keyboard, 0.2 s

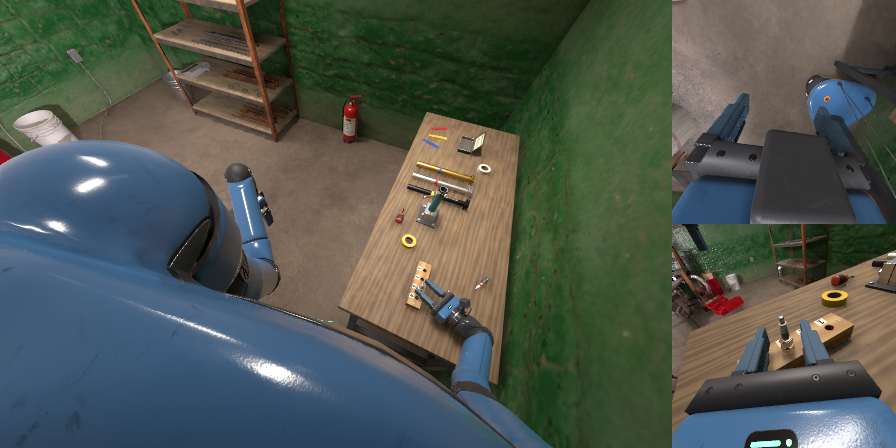R 326 856 254, -60 18 78, 79 -1 61, 44. L -296 740 496, 0 100 0, 86 0 -52, 94. Base. Camera 918, 0 85 53, 100 0 0

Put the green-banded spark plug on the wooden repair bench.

-
